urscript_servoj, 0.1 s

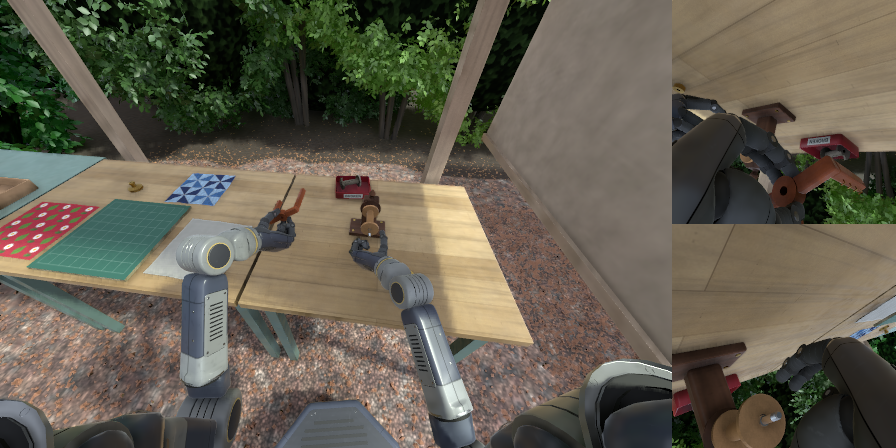R joints -13 -1 4 109 15 -43 -139, 551 -132 124, 98 -18 -1, 14 76 -64, 64, tips 15 7 124, 24 86 126, 7 87 125, -10 40 65, -21 39 59. L joints 6 19 -8 116 29 -79 -161, 552 118 225, 98 -19 0, 10 53 84, 19, tips 14 -29 124, 23 -62 125, 6 -64 125, -10 -43 56, -22 -42 51. Torso joints 574. Base. Camera 114 -4 637, 70 -4 -71, -5 -100 0
servoj([-0.2269, -0.0090, 0.0744, 1.9078, 0.2646, -0.7473, -2.4208]) # right
rq_move(84) # right
set_thumb([0.015, 0.007, 0.124]) # right
set_index([0.024, 0.086, 0.126]) # right
set_middle([0.007, 0.087, 0.125]) # right
set_ring([-0.010, 0.040, 0.065]) # right
set_little([-0.021, 0.039, 0.059]) # right
servoj([0.1002, 0.3281, -0.1368, 2.0278, 0.5000, -1.3857, -2.8179]) # left
rq_move(205) # left
set_thumb([0.014, -0.029, 0.124]) # left
set_index([0.023, -0.062, 0.125]) # left
set_middle([0.006, -0.064, 0.125]) # left
set_ring([-0.010, -0.043, 0.056]) # left
set_little([-0.022, -0.042, 0.051]) # left
set_torso([0.574])
set_base([0.000, 0.000, 0.0000])

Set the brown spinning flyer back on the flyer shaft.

servoj([-0.2319, -0.0444, 0.0641, 1.9597, 0.2099, -0.7843, -2.2732]) # right
set_index([0.024, 0.087, 0.125]) # right
set_ring([-0.010, 0.040, 0.066]) # right
set_little([-0.021, 0.039, 0.060]) # right
servoj([0.1000, 0.3292, -0.1369, 2.0254, 0.5000, -1.3847, -2.8182]) # left
rq_move(245) # left
set_thumb([0.015, -0.043, 0.120]) # left
set_index([0.022, -0.056, 0.123]) # left
set_middle([0.006, -0.055, 0.121]) # left
set_ring([-0.011, -0.044, 0.055]) # left
set_little([-0.021, -0.041, 0.052]) # left
set_base([0.000, 0.000, 0.0003])
